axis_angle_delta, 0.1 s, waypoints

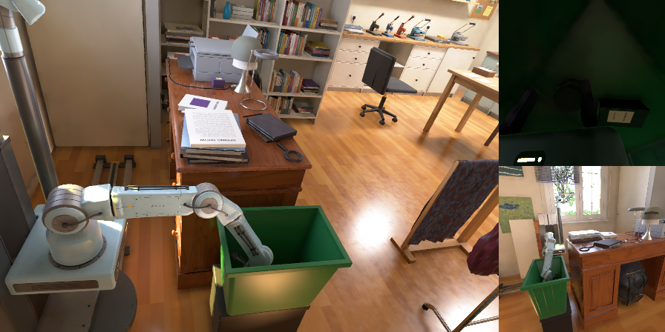R 639 11 351, -22 14 -97, 55 84 -1, 72. Base. Camera 381 -728 1466, 21 80 -56, 98 -16 15

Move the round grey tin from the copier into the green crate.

position: 0.0 -0.1 2.6; rotation: -0.67 0.05 0.74 0.1
base: 0.0 0.0 0.0
